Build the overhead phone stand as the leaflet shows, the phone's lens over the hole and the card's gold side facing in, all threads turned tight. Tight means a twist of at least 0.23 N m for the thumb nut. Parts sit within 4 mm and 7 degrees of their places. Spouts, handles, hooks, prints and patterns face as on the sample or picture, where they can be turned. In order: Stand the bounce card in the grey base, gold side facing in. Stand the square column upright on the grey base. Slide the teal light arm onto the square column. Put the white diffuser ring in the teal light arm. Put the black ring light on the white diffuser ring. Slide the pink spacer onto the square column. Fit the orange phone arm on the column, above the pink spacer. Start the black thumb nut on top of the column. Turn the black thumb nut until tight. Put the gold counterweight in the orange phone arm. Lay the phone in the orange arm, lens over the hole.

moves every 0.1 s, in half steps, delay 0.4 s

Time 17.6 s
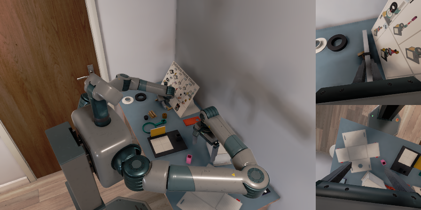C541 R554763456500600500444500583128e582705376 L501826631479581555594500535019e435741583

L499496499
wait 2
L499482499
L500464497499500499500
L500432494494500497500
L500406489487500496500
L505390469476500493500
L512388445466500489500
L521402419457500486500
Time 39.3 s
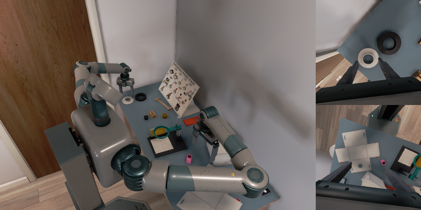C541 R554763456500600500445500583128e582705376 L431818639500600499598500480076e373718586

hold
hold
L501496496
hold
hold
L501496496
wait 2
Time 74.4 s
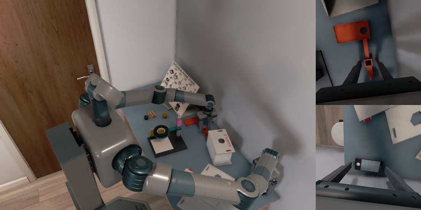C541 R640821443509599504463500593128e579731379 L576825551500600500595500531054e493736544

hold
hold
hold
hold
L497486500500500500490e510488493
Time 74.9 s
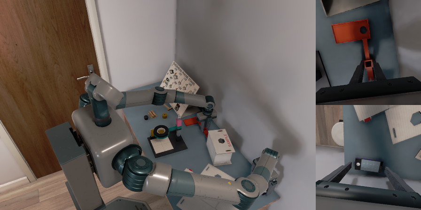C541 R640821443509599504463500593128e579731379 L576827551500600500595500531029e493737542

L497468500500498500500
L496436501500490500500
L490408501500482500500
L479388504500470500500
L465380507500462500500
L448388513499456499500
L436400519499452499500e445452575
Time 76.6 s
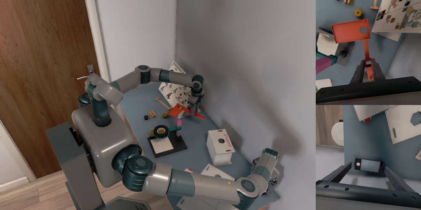C541 R640821443509599504463499593128e579731379 L554789556501600500559499581029e471718572

L442438462497450500500e470474519
L446438455499450499500e477470514
L447438448499450499500
L450440440499450501500
L453440434499450501500
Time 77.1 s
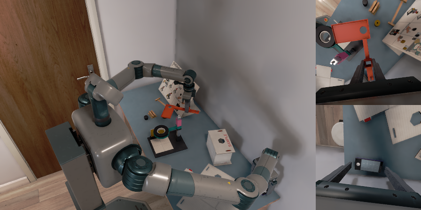C541 R640821443509599504463499593128e579731379 L543778553501600501531499595029e460714579

L457444430499450501500
L458458428497452500500
L461472431497454500500
L469496446499464501500
L480512466499476501500
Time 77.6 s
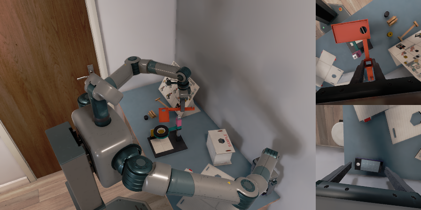C541 R640821443509599504463500593128e579731379 L532765542502600501494499600029e456708582

L489518483
hold
hold
hold
hold
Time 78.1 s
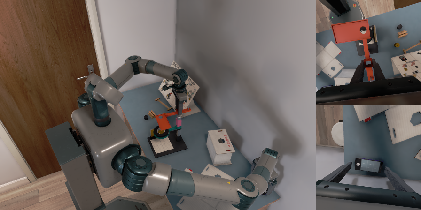C541 R640821443509599504463500593128e579731379 L527762531502600501469500595029e458706581

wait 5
L500508500500498500500
L501516499
L501526499
L501530499500498500500
L500532500
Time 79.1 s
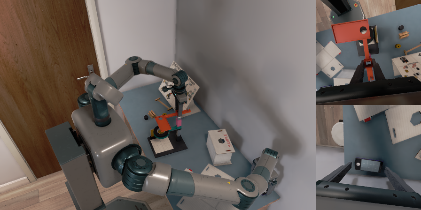C541 R640821443509599504463500593128e579731379 L527764530502600500468500595029e458707581

L497534500
L497530500
L497528500e503514497
L499518499e500506500
hold
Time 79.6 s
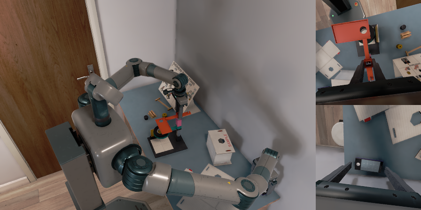C541 R640821443509599504463500593128e579731379 L527769530501600500467500594029e458710581

hold
L497500500
hold
hold
L497500500500500500521
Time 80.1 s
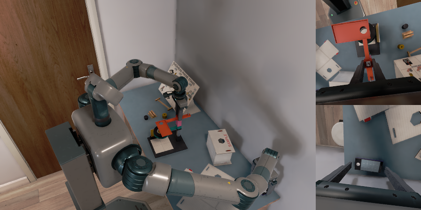C541 R640821443509599504463500593128e579731379 L527774530501600500467500594029e458712581

hold
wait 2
L497492500
L497480500
L497456500
L497428500
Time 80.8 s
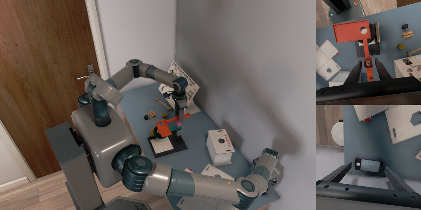C541 R640821443509599504463500593128e579731379 L527774530501600501467500594050e458712581

L485422510500498500500
L465438530500494500500
L441478554500488500500
L423518573500486500500
R496496501 L410550583499484501503
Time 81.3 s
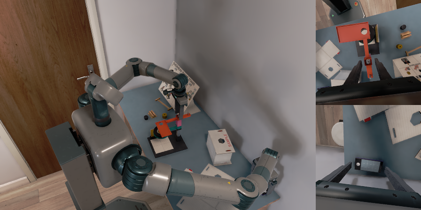C541 R640821443509599504463500593128e579731379 L527767530502600501467500594050e458710581

L407566586499484501500
L407572586499482501504e380532533
L409574584500482500500
L409574584500484500500
L409574584500484500500
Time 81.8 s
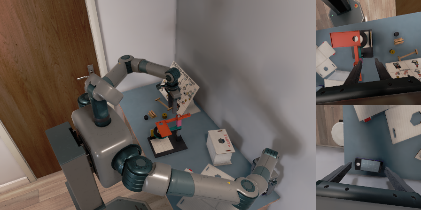C541 R640821443509599504463499593128e579731379 L515766542501600500460500592053e445708586

L409576584500484500500
L409576584500484500500
L409576584501482501503
L410576583501482501500
L413580580501484501500
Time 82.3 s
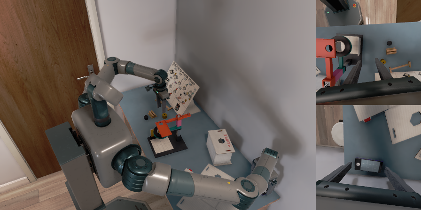C541 R640820443509599504463500593128e579731379 L498781559501600500449501586054e421714592

L417588576500484500500
L426596567500486500500e435516489
L440602556500488500500e456518490
L458592540500490500500e479520493
L475574523e496520496
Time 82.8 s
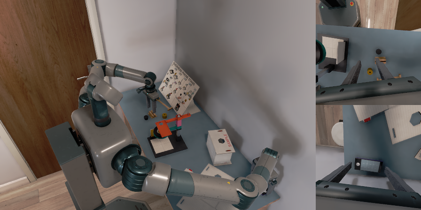C541 R640820444509599504463500593128e579731379 L481797575501600500440500580057e399719592

L487548510
hold
hold
hold
hold
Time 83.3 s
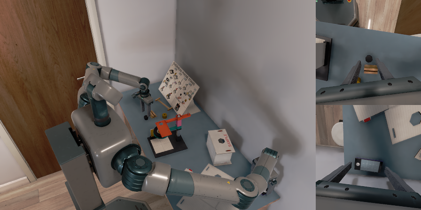C541 R640821444509599504463500593128e579731379 L471815584500600499434501575057e389722590

hold
hold
L500498497
L501498496
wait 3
L499506499
L497516500501500501500
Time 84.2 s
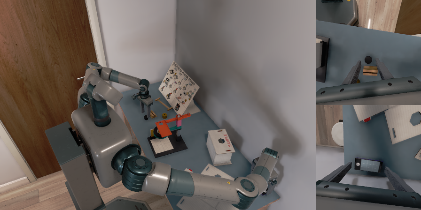C541 R640820444509599504463500593128e579731379 L471817584500600500434501575057e390723590

L497532500
L497542500
L499542499
L499536499
L499522499
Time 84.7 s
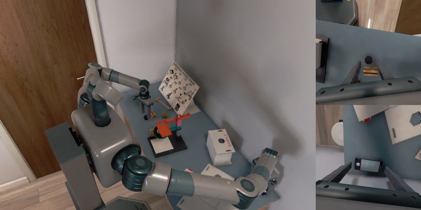C541 R640820444509599504463500593128e579731379 L471818584500600500434500575057e390723590

hold
hold
L499500499500500500469
hold
hold
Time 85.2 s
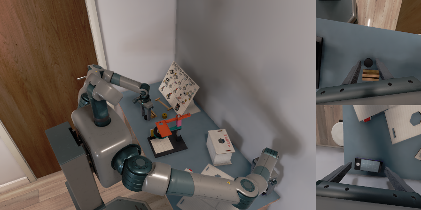C541 R640820444509599504463500593128e579731379 L471826584500600500434500575057e392727589

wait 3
L499486499500500500490
L501470496500498500500
L514444483501492499500
L531426466501486499500
L552410447500478500500
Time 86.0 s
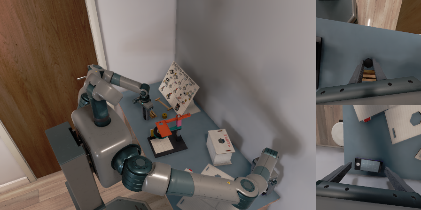C541 R640820444509599504463500593128e579731379 L471826584500600500434500575033e392727589

L566404433500470500500e565482511
L576402426500466500500e579484511
L580402422500464500500
L580402419499464499500
L580402419499464499500
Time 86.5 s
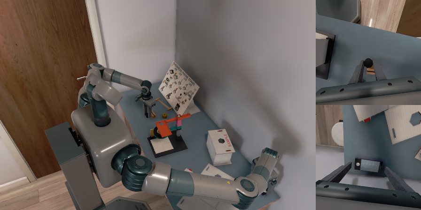C541 R640820444509599504463500593128e579731379 L476814579500600500428500570032e393725590

L580402419499464499500
L580404419500464500500
L580404419500464500500
L580404419500464500500e617468486
L581402420499464499500e616458482
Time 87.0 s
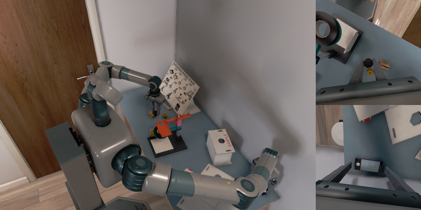C541 R640820444509599504463500593128e579731379 L492795564501600500414500550032e409722592

L580402419499464499500e621456474
L580404419501464499500
L580408419501462499500
L579420420501464499500
L574436425499466499500
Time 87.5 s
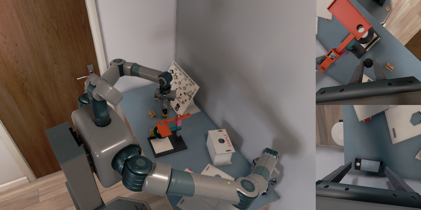C541 R640821443509599504463500593128e579731379 L508777549501600500404501528032e431717590

L556468443499474499500
L537494463499482499500
L515508482
L504508493
hold
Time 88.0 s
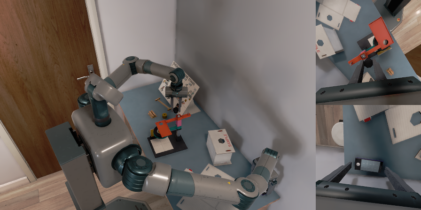C541 R640821443509599504463500593128e579731379 L524761534501600501400501504032e453708583

hold
hold
hold
hold
L496500501
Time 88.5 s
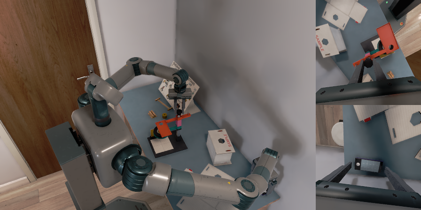C541 R640821443509599504463500593128e579731379 L527762530501600501400501498032e459708580

hold
L496500501
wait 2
L497506500
L497516500
L496524501
L497526500
L497518500
hold
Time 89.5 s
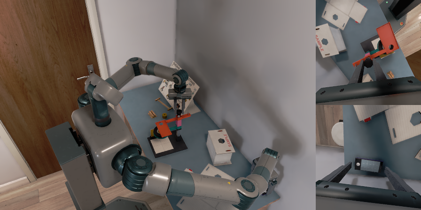C541 R640821443509599504463500593128e579731379 L527762530501600501400501498032e459709580

hold
hold
L497504500501524499500
L497504500501550499500
L497504500503588500500e499496501
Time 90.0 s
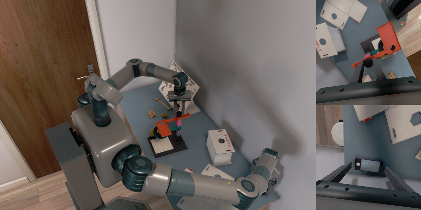C541 R640821443509599504463500593128e579731379 L527766530501600500400501498032e458711580

L499504501503614500500
L499504501503634500500
L499504501501642501500
L497504500503644500500
L497504500503646500500
